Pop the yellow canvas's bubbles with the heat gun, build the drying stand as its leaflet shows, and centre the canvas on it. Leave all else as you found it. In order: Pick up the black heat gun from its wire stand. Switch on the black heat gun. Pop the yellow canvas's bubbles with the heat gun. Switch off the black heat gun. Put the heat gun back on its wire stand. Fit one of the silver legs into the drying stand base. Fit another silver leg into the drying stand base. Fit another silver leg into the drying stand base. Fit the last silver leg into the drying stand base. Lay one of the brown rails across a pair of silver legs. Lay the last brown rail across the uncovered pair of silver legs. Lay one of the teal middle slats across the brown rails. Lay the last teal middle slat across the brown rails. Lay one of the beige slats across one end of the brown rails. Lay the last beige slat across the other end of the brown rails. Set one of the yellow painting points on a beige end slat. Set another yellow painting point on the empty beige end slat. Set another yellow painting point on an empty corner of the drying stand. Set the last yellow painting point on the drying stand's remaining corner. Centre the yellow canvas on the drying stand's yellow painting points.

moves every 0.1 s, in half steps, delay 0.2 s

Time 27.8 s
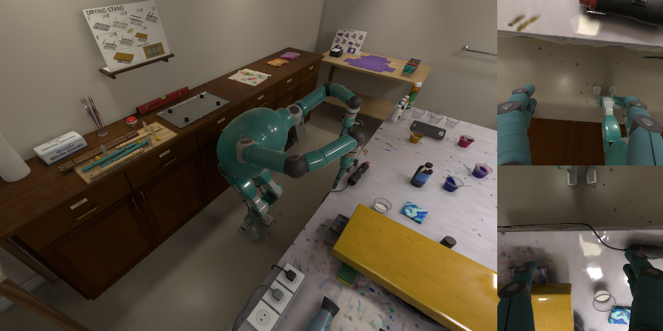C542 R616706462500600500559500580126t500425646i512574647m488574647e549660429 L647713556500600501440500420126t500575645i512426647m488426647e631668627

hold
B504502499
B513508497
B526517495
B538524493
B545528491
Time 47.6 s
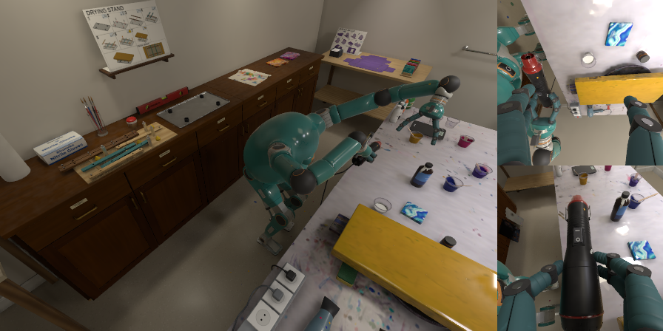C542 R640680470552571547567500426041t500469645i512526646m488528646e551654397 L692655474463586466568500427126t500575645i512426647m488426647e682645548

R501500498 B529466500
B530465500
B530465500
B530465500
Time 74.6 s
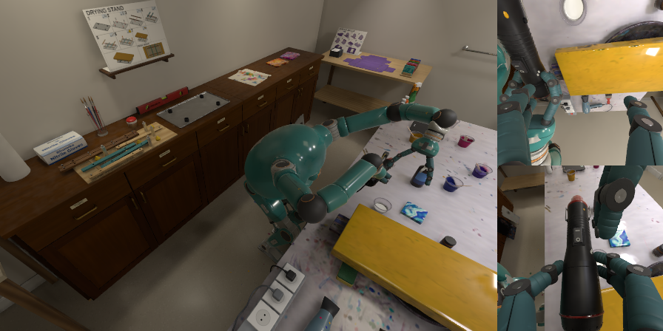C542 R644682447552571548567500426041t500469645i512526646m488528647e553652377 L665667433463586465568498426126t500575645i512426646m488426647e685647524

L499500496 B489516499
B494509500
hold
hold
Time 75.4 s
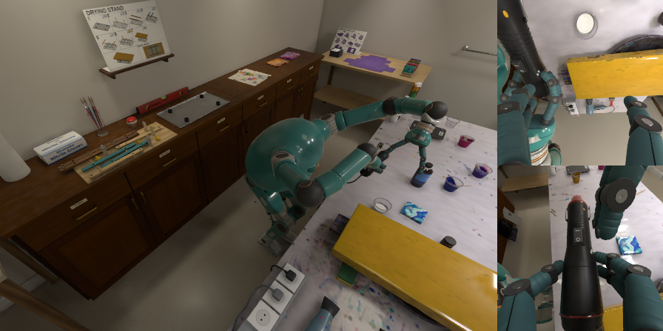C542 R644682458552571548567500426041t500469645i512526646m488528647e554652386 L665667444463586465568499426126t500575645i512426646m488426647e686647533

hold
hold
hold
hold
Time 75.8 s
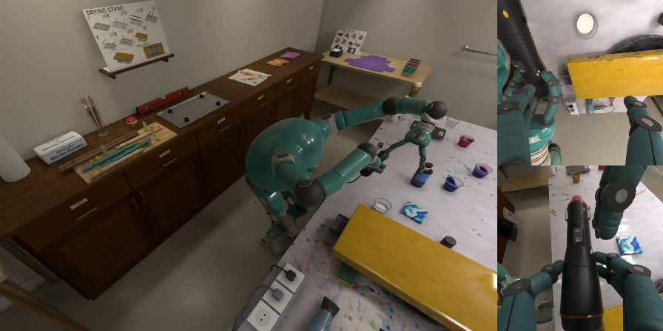C542 R644682458552571548567500426041t500469645i512526646m488528647e554652387 L665667444463586465568499426126t500575645i512426646m488426647e686647533

R506518522 L513500528
R515538545 L527500561
R522552564502498501500 L538500584498502499500
R522558572 L540502593499506498500
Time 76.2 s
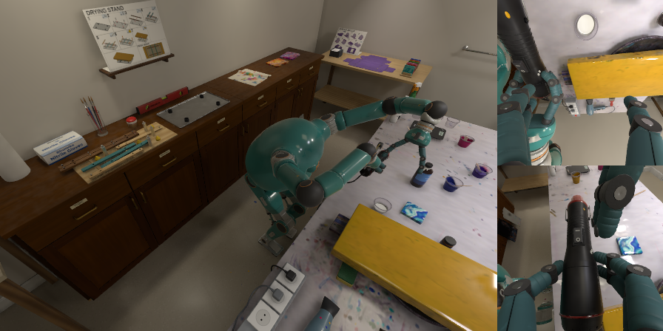C542 R645685461552570548567500426041t500469645i512526646m488528647e558652387 L667667448463586465568498426126t500575645i512426646m488426647e687648539

R522562574502498499500e569492529 L534506590498516493500
R524562575e572490533 L528508584495526488500
R524562575502498499500e577496539 L518508571494532484500
R524562575e579502544 L511510559496532484500
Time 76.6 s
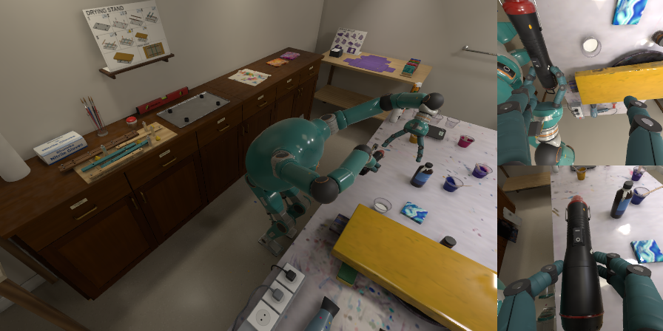C542 R651700479552570550568501427041t500469645i512526646m488528647e573651393 L676668470464587466558493419126t500575645i512426646m488426647e690652556

R523564570500498500500e579514544 L506510547496532484500
R520566565501498498500e576532541 L505510543493532486500
R516572550502498499500e563544529 L504510538493532486500
R512574532 L503508536493532486500
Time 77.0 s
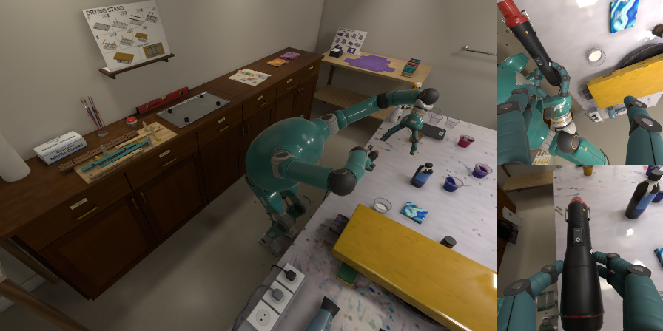C542 R656715495551569551570501428041t500469645i512526646m488528646e591654402 L678670482466589470536483408126t500575645i512426646m488426647e689655564

R507574514 L499508535493532486500
R501572504 L499510535493532486500
R498562499e514558493 L501510535496532484500
R498552499e511546497 L501510535495532486500
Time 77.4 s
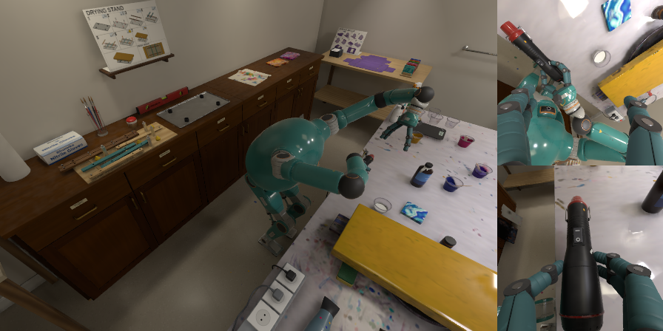C542 R658729499551569552570502429041t500469645i512526646m488528647e599668404 L678672489469591473513476404126t500575645i512426646m488426647e689657569

R500538500e506534500 L501508535495534486500
R500528500 L502510533495532488500
R501512498 L501504519496518493500
hold
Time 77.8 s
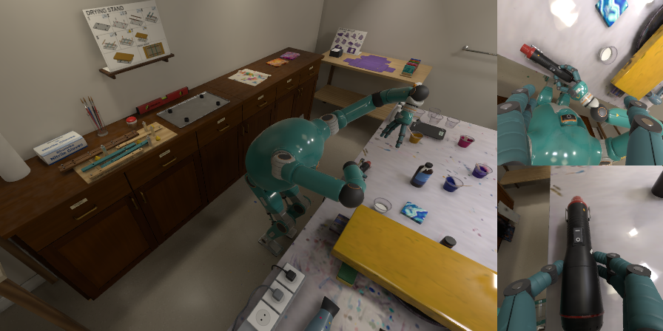C542 R658741500551569552570502429041t500469645i512526646m488528646e601676404 L678674498472593477483471406126t500575645i512426646m488426647e688658575

L500500500
hold
hold
hold
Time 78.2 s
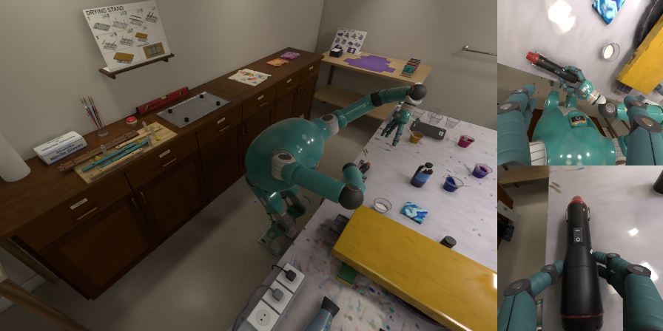C542 R658741499551569552570502429041t500469645i512526646m488528646e601677404 L678674498473593477481471406126t500575645i512426646m488426647e687659575

Rt500527491i500481495m500479494 L499500502500502500500
Rt500513497i500491498m500490498 L500504515499514496500
Rt500499500i500501500m500500501 L501508529497528489500
Rt500498500i500501500m500501500 L501510535495534486500e488500530
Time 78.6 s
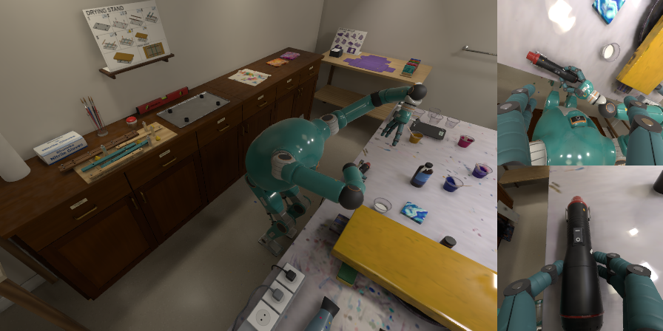C542 R658741499551569552570502429042t500469645i512527647m488529647e601677404 L679675500473594478476471407126t500575645i512426646m488426647e687659576

Rt500498500i500503500m500502500 L501510535495534488500
Rt500497500i500504500m500503500 L501508535497534489500
R500502500t500491500i500511500m500509499 L501510535497534489500
Rt500484500i500518500m500519499 L501510535497534489500
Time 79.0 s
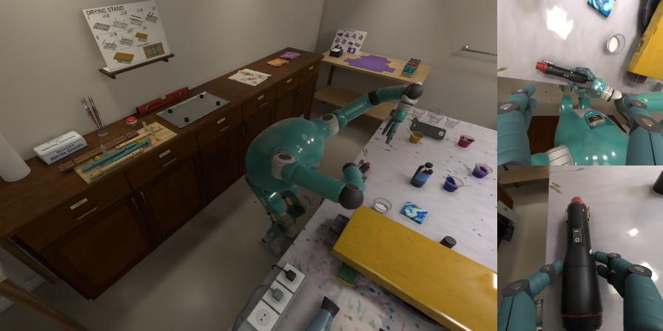C542 R658741499551569552570502429047t500466645i512530647m488532647e601677404 L679677508477595481450471418126t500575645i512426646m488426647e685660582

R498496499t500487501m500515500 L503510536497532489500
R495472495m500509500 L501508535497534489500
R490444489t500498500 L501510535499534489500
R487428486i500502500e472424497 L501510535499534489500
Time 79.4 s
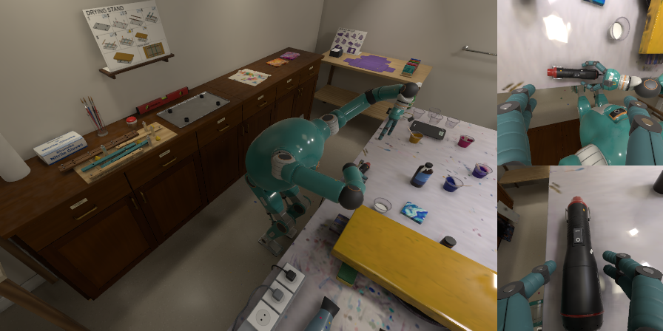C542 R658740499551569552570502429077t500452646i512545647m488547647e600675403 L679679515480597483431474432126t500575645i512426646m488426647e682661588

R484422483498498499500e463412499 L503508536499534489500
R478422474490490499500e449404497 L505508536498534491500
R475428462484484498500 L505510535498534491500
R474442456480480497500 L507510535499534489500
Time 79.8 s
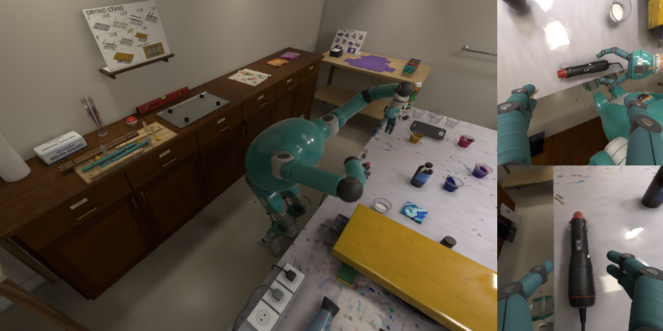C542 R654722495550570551572499431080t500451645i512548647m488548647e592657402 L680681524484598487413480456126t500575645i512426646m488426647e679663594

R475458454476476498500 L509510536501534490500
R474470456476474498500 L512510534500534492500
R476476457476474498500 L514510533500536494500
R476480457476474498500 L516510533502536492500
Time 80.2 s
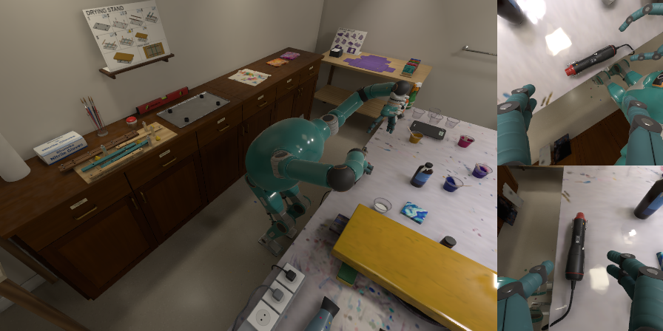C542 R648712485544577547582486445080t500451645i512548647m488548647e580647399 L682683531488599490403486481126t500575645i512426646m488426647e674664600

R478480459476474498500 L517508536502534492500
R478482457476472498500 L516508535502534494500
R476482457475472500500 L514510535502536492500
R476480457477472500500 L510510534504536493500
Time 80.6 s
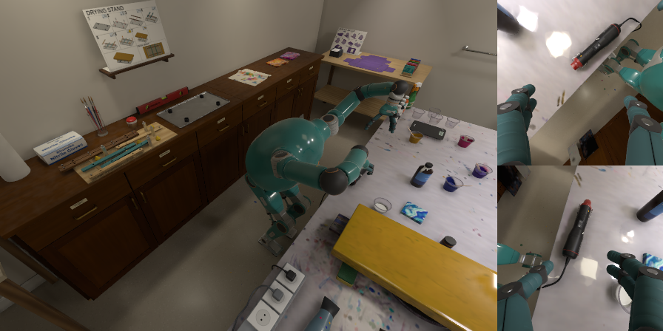C542 R643708476538583541590477463080t500451645i512548647m488548647e573647395 L685685538490599493401490504126t500575645i512426646m488426647e671665604

R476478458479472501500e475494493 L503510534504536493500
R478480457479472501500e475494493 L497510536502534494500
R478480457479470501500e479496494 L492510537502534494500e464500528
R478480459481470501500 L486510536502536492500
